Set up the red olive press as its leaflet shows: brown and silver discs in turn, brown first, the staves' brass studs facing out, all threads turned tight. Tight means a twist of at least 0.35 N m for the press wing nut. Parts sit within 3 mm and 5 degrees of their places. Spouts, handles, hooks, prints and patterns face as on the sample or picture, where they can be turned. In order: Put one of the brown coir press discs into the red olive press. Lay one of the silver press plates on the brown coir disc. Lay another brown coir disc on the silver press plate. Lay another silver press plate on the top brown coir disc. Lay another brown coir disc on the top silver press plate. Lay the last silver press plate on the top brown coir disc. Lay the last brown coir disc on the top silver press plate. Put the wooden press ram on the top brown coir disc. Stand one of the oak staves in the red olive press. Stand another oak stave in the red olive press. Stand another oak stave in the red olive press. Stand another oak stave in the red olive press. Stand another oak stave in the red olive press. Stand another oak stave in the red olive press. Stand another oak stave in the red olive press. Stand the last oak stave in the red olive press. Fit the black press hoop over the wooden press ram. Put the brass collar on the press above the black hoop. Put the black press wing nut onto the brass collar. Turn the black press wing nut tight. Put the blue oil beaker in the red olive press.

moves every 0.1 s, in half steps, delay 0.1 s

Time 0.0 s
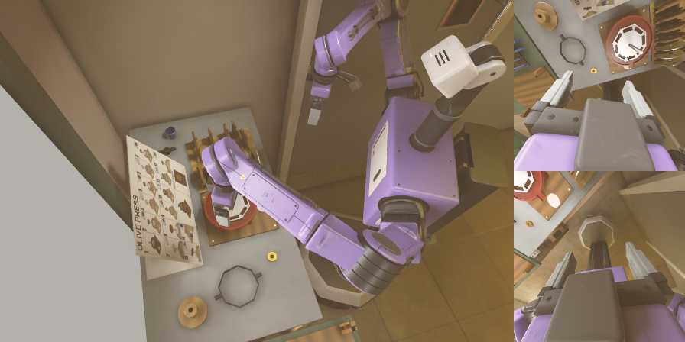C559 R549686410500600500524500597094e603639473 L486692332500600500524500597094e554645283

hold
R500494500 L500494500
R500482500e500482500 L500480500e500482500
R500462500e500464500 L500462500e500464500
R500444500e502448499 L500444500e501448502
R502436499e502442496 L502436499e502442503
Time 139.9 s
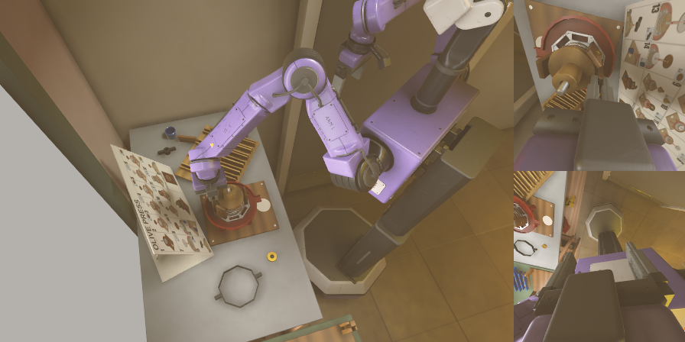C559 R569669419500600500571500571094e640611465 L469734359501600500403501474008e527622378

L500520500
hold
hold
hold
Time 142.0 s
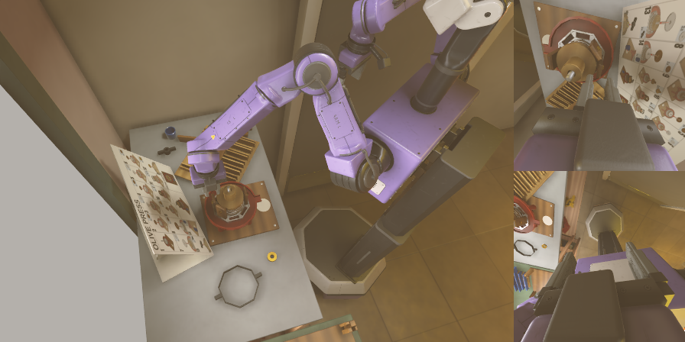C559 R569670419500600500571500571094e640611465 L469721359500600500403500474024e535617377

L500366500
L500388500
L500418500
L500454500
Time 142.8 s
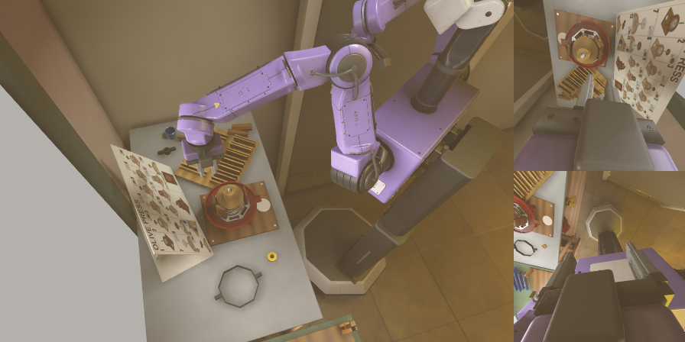C559 R569669419500600500571500571094e640611465 L469693359500600500403500474024e547611376

hold
hold
L501502502497506499500
L503508505494518494500
L506516510489536490500
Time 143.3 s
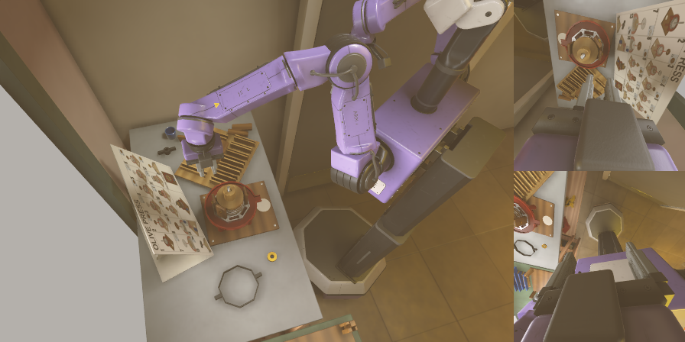C559 R569669419500600500571500571094e640611465 L470693359501600500403500476024e547611376

L509522514483552485500
L511528517480568480500
L513532520476584473500e479520527
L515536524473600465500e477524531
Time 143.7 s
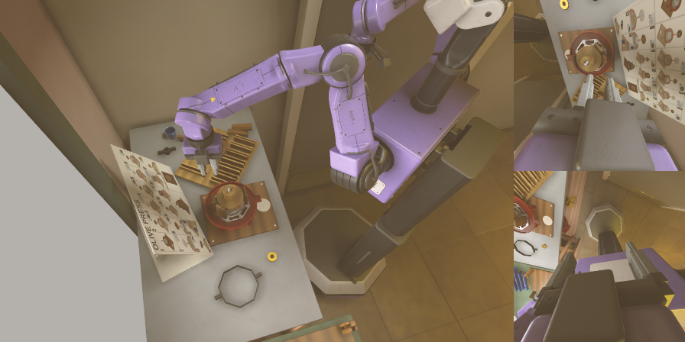C559 R569669419500600500571500570094e640611465 L471697361508599489401509506024e545612377

L514540526473614458500e475528535
L513542527472624449500e471532537
L510544531472634437500
L507546533471640428500
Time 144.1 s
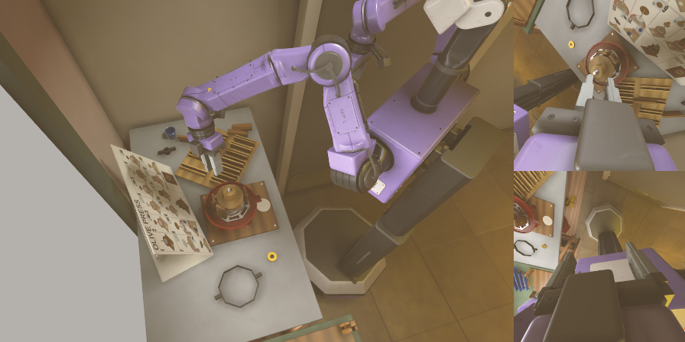C559 R569669419500600500571500570094e640611465 L473704366517592464430537562024e541617383

L502546541469646418500
L497548547468648409500e470550543
L493548556467650400500e471554544
L491550567466648394500e473556543
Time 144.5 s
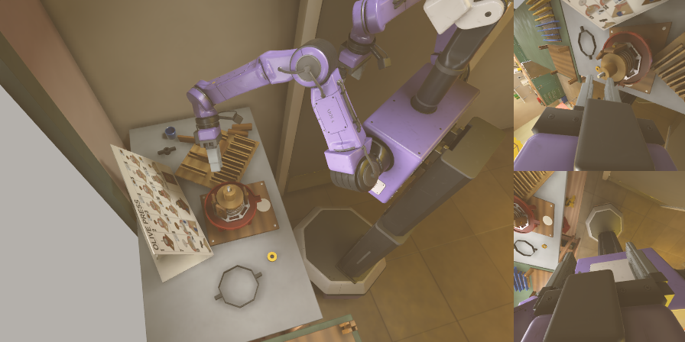C559 R569670419500600500571500571094e640611465 L473711373513574434520563575024e535624389

L490552577464644388500e475556539
L489554587461638385500
L489556595455634384500
L493558604451628389500
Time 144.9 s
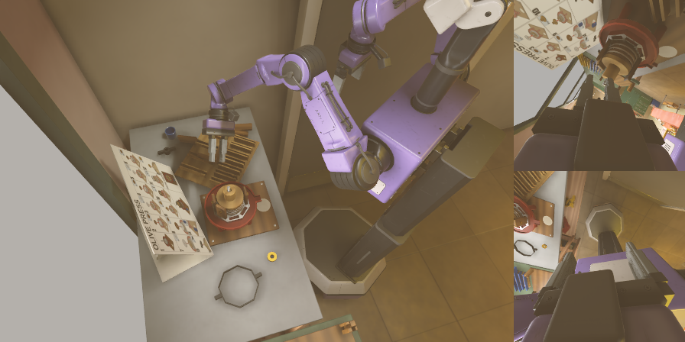C559 R569669419500600500571500571094e640611465 L472720386492555417594531511024e530634396

L498558610449622393500
L503556614447614398500
L509554615446606407500
L514550612445598414500
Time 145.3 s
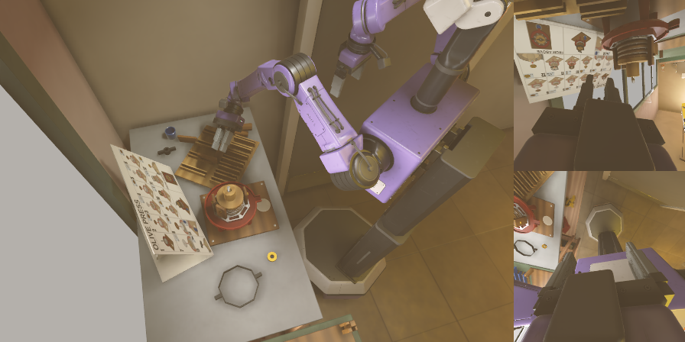C559 R569669420500600500571500571094e640611465 L471730404463544418576465446024e527644402

L518546607447590424500e490552518
L521540600448582433500e490548514
L520534591453574445500e490542511
L521528582457564454500e495538510
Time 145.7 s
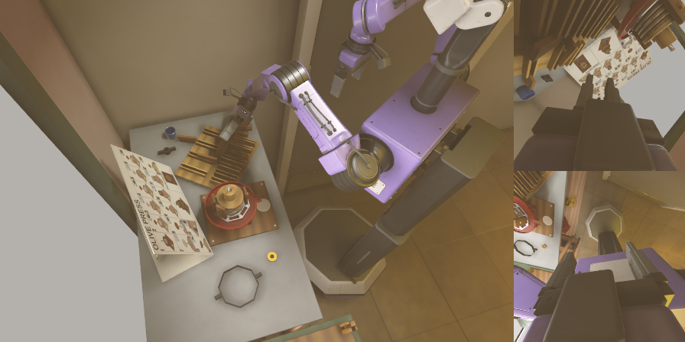C559 R569669419500600500571500571094e640611465 L474738422441542430519424438024e526653405

L519522571464554461500e496532509
L517518560468544468500e499526506
L514514548474536474500e498520504
L511510536479528482500e498518504
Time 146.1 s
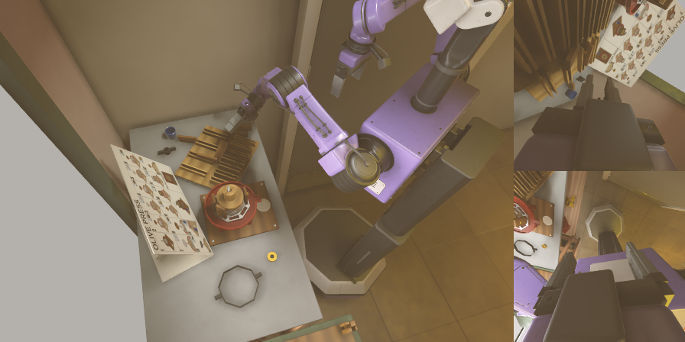C559 R569669419500600500571500571094e640611465 L478741434431542441483412457024e525659407

L507506522486518490500
L505502511
hold
hold
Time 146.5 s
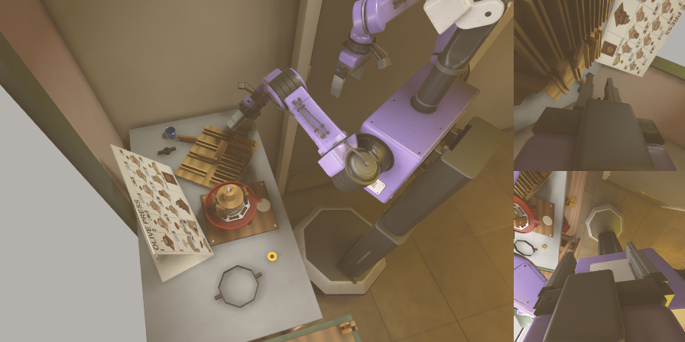C559 R569669419500600500571500571094e640611465 L479742438428542445473410466024e525662407

hold
L499514498500500500493
L499530498
L501558497
L501574497
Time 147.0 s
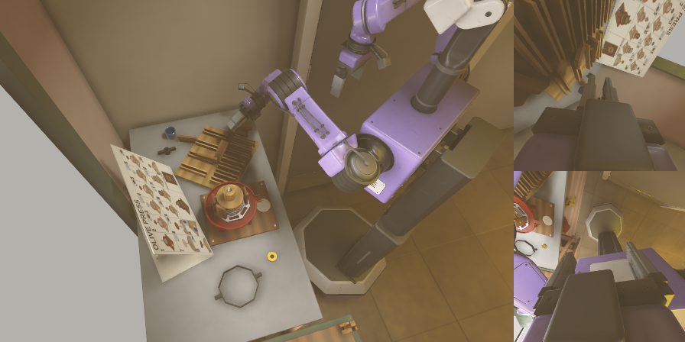C559 R570669419500600500571500571094e640611465 L479744438428542445473410466017e525663408

L501574497499502498500
L499558498
L499532498
hold
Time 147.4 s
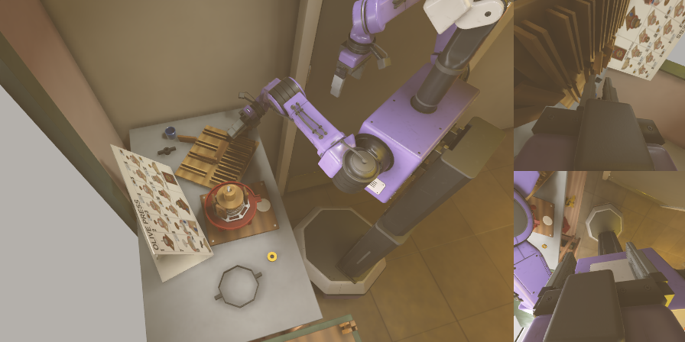C559 R569669420500600500571500571094e640611465 L479756438428542445473410467017e526672410

L502504499
hold
hold
L489506493
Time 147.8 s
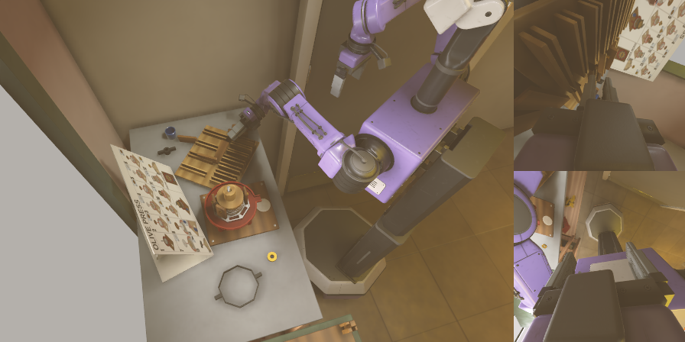C559 R570669419500600500571500571094e640611465 L479758438427542446473410467017e526674410

L478514483e484510489
L468518475e478510483
L468518475
L478512483501500502500
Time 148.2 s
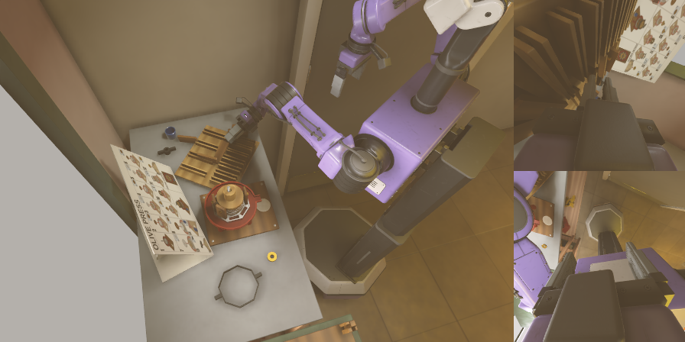C559 R570670419500600500571500571094e640611465 L475760435427542446473410467017e524675408

L489508490
hold
L500500500500500500483
hold
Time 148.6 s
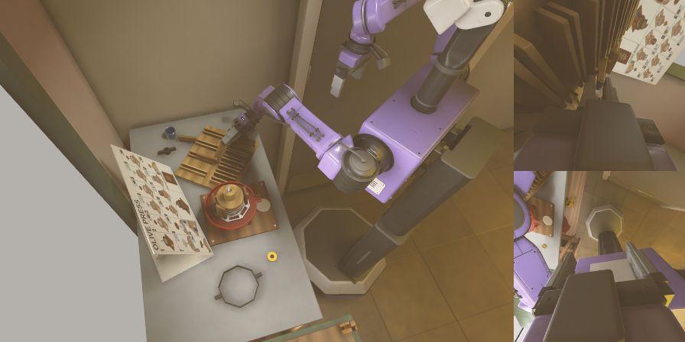C559 R569669419500600500571500571094e640611465 L473761433427542446473410466015e522676407

hold
hold
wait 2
L499486503
L499468506
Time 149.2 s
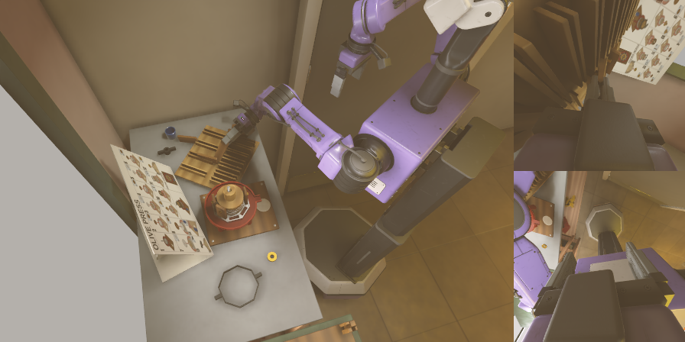C559 R570669419500600500571500571094e640611465 L473761433427542446473410466008e522676407

L499444506503498501500
L500428500504494502500
L500424481512486504500
L499432461519476507500e483430473
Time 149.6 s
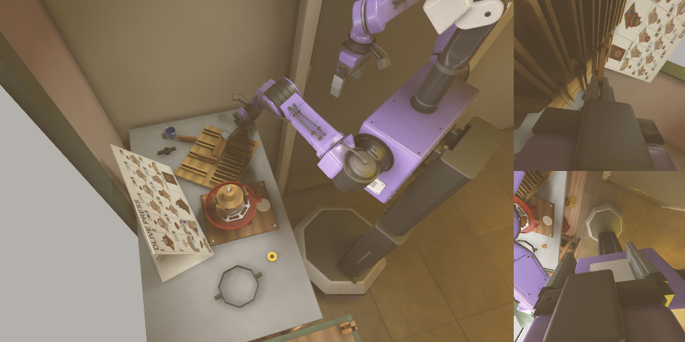C559 R569670420500600500571500571094e640611465 L473752434428543445474410464008e522670407

L496446446525468510500
L496456438528464511500
L496464438530462510500
L498468437530462510500
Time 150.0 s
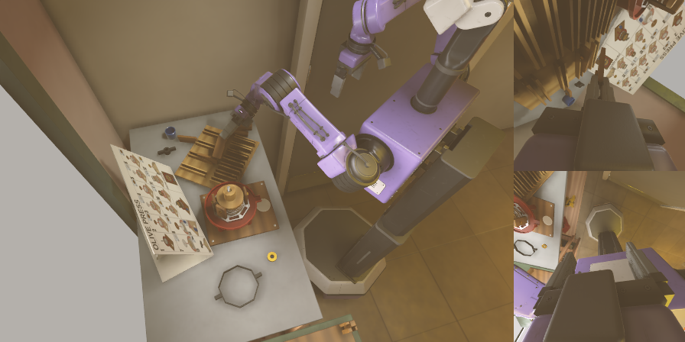C559 R569670419500600500571500571094e640611465 L472743425435547440486416448008e519658402

L499470439530462510500
L498472437529464512500
L498474440529464512500
L498476440529464512500
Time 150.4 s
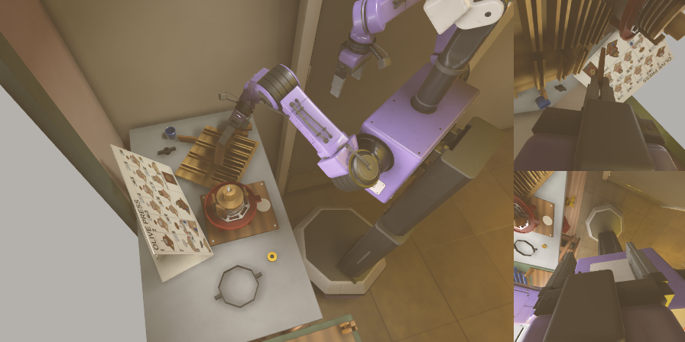C559 R569669419500600500571500571094e640611465 L472738415445555437504426433008e517648395

L498476440530462510500e484456444
L498476440530462510500e485456439
L498478440530462510500e485458436
L499478442528464511500e491460437
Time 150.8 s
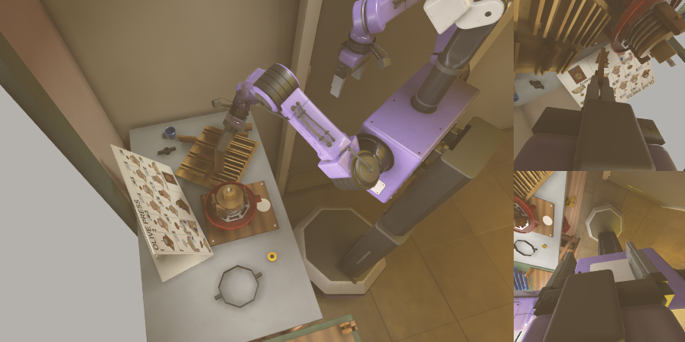C559 R569669420500600500571500571094e640611465 L472734405455563436524440424008e515640386

L499480442528464511500
L498480444529464512500
L498480444531464511500
L497480443531464511500
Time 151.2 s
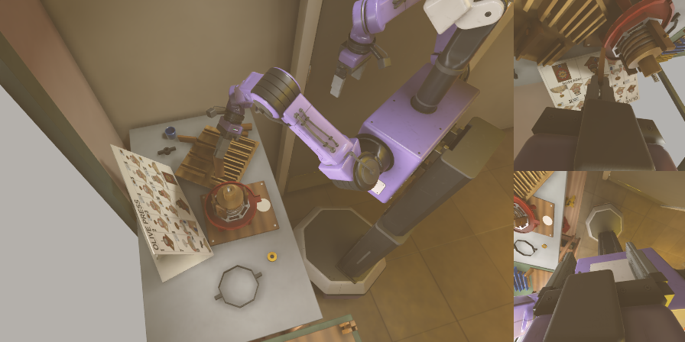C559 R569670419500600500571500571094e640611465 L471730395464571440544456422008e513633375

L497480443530464510500
L497482443528464511500
L496484446528464511500
L496486446528464511500
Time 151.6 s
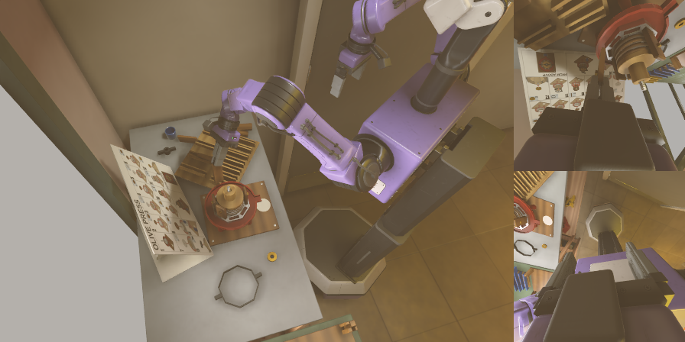C559 R569669419500600500571500571094e640611465 L471727386471579446562473426008e514627362

L496488446530464510500e509484414
L496490446530464510500e511488413
L496496446531464511500e512494414
L496504448528466511500
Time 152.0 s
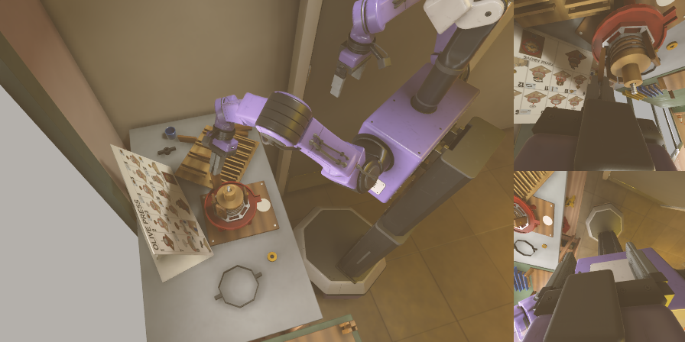C559 R569669419500600500571500571094e640611465 L470725377477587456578489438008e515624348

L496518460521474508500
L498526475513484506500
L498524489
L501514497501496502500
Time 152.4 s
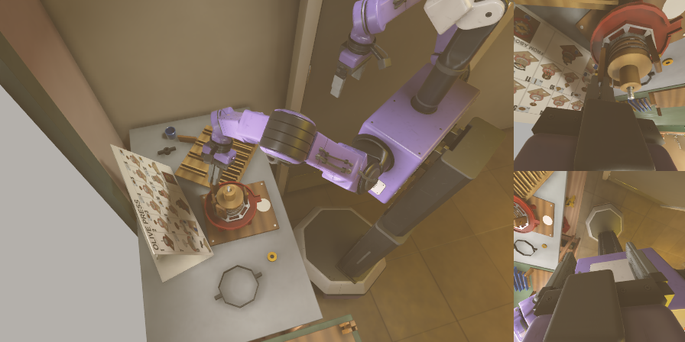C559 R570669419500600500571500571094e640611465 L469728370479591464586500449008e517624337

L500504500
hold
hold
hold
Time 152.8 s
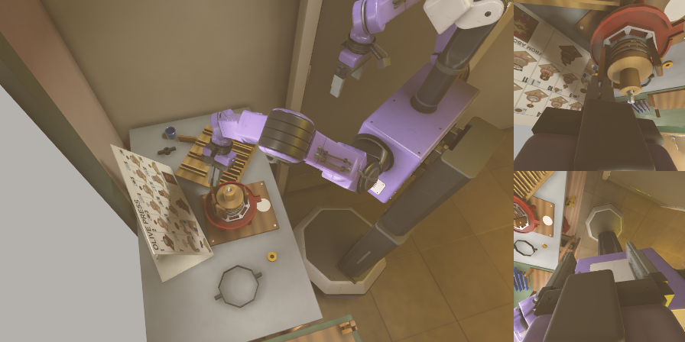C559 R569669419500600500571500570094e640611465 L469729370479591463587500450008e516624338

L505506497
L510514494
L510522494
L508528495
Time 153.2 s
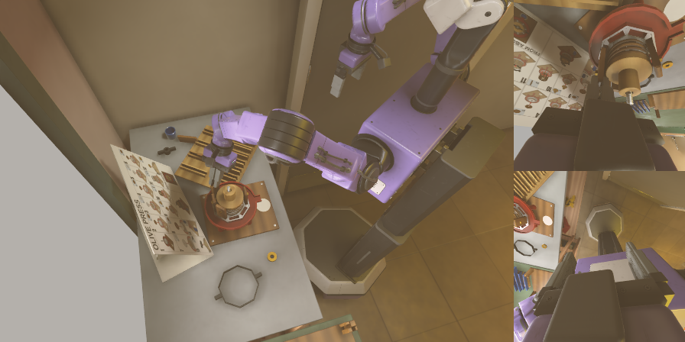C559 R569670419500600500571500571094e640611465 L470731369479591463587500450008e516624338

L503528498
L502528499e486516500
L500518500e489512498
L500510500502500499500e492508495
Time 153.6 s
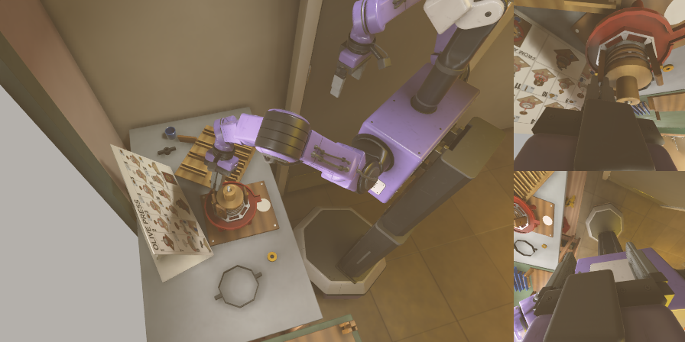C559 R569670419500600500571500571094e640611465 L471735369479591463587500450008e515626339

hold
L500500500
hold
hold
L500500500500500500516
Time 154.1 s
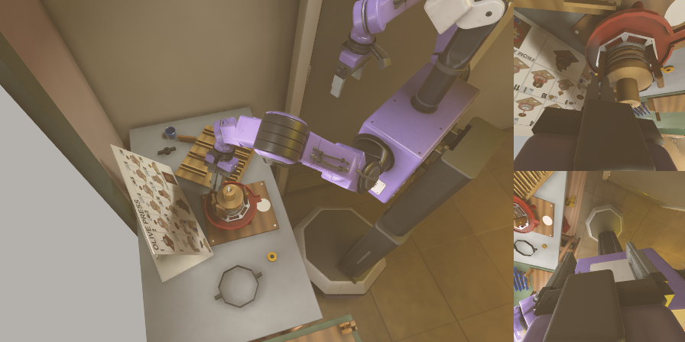C559 R570669419500600500571500571094e640611465 L471736369479591464587500450008e514627338

hold
hold
hold
hold
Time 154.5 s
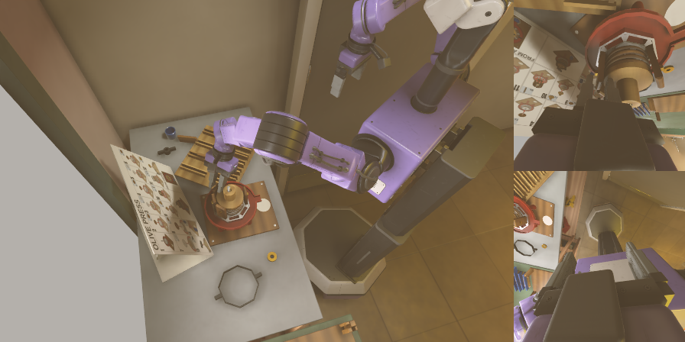C559 R569669419500600500571500571094e640611465 L471736369479591464587500450024e514627338

hold
L501480502
L502464503500504500500
L508454516498516504500
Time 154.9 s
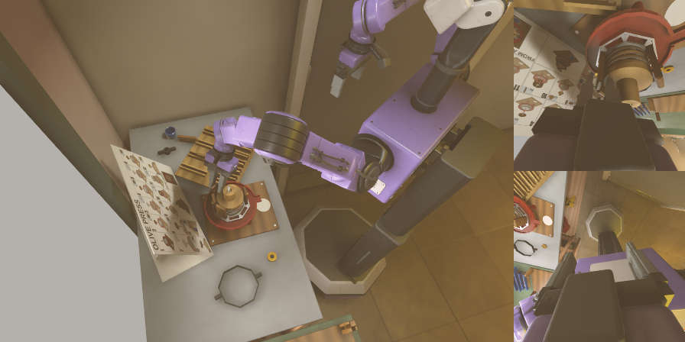C559 R569670419500600500571500571094e640611465 L471736369479591464587500450024e514626338

L515462528496528509500
L521480541495538515500e518482510
L524498549496544517500
L523514552496546517500
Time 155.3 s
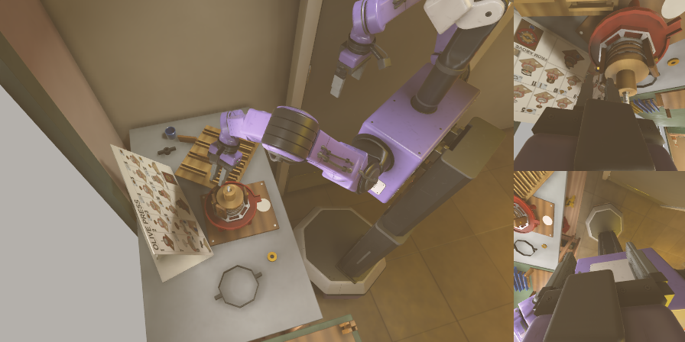C559 R570669419500600500571500571094e640611465 L473729372470589466579503439024e518622338

L524522553496548517500
L524526553496546517500
L523526554496546517493e491504541
L520528554496546517500e486510542
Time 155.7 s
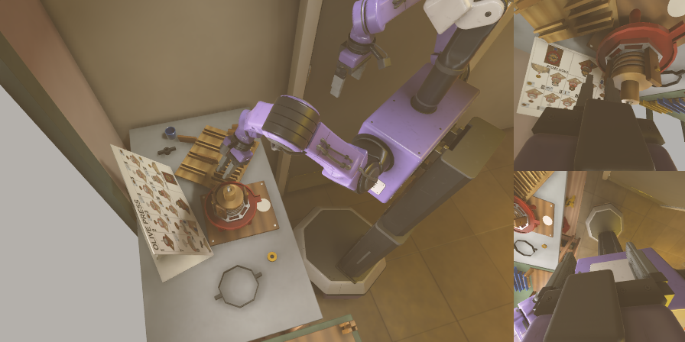C559 R569669419500600500571500570094e640611465 L476732381453585474559508420024e519621344

L514528552496548517500e482516540
L509530551496548517500e481518541
L502530551496548517500
L497530552496548517500
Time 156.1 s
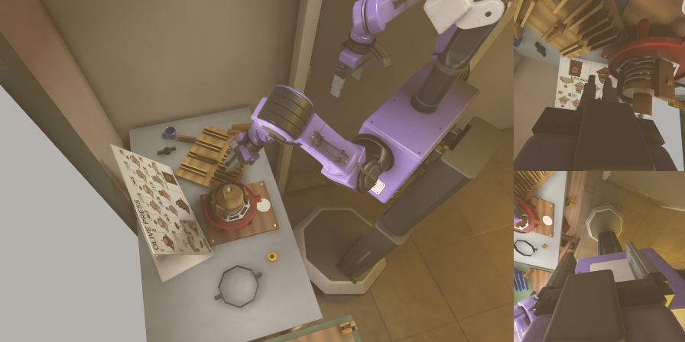C559 R569669419500600500571500570094e640611465 L479737390440579486535510407017e516623351

L490530551496548517500
L484532550496548517500
L477532550496546517500
L471534547496546517500e466546514
